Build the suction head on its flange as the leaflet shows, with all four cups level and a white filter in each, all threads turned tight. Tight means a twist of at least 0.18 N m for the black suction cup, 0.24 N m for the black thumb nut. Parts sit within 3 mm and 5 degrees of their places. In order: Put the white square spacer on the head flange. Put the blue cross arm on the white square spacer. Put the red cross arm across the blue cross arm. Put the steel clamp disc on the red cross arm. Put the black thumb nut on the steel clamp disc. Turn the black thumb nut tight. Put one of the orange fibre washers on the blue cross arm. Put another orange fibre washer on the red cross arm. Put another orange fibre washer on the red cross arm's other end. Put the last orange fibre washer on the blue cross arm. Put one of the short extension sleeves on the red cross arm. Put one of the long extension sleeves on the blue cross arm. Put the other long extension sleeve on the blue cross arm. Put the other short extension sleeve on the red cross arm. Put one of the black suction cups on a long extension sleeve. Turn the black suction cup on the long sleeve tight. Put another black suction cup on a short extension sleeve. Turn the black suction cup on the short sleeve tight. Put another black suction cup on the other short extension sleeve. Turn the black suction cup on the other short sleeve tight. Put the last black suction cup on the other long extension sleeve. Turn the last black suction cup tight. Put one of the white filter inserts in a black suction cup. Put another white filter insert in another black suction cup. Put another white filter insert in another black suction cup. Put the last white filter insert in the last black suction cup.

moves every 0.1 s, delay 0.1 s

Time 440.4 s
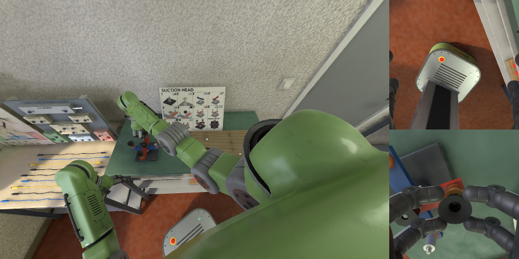C552 R427661368500600500529500596015t519484631i518516631m482517630r482485631e484597316 L405669287500600500544500590126t518574647i518426647m482426647r482574647e447627225 E465552

R501499499500525500500t500503500r500499500
R501499499500545500500t500504499i500501499
R501499500500555500500t500500499i500495498m500496499r500504499
R502499499500557500500t500502498i500491497m500491497r500508497
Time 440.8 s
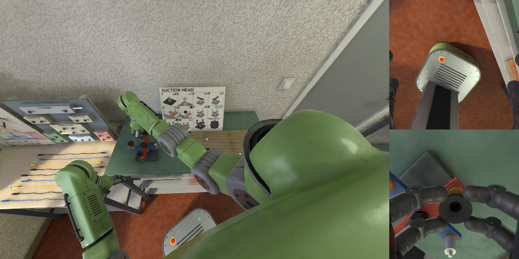C552 R427661368500600500567500574013t519487631i518517631m482518631r482484631e485599316 L405669287500600500544500590126t518574647i518426647m482426647r482574647e447627225 E465552

R502499499500558500500t500504496i500489495m500489495r500510494
R502499499500558500500i500492496m500492496r500509495
R501498499500558500500t500505497i500492496m500493497r500510495
R501498498500558500500
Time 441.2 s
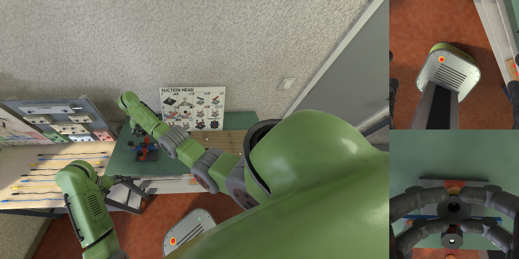C552 R427661368500600500600500501009t519488629i518513630m482514629r482486630e485602316 L405669286500600500544500590126t518574647i518426647m482426647r482574647e447627224 E465552

R501498498500558500500
R501498499500558500500m500493497
R501498499501558500500i500492496
R501498498501558500500
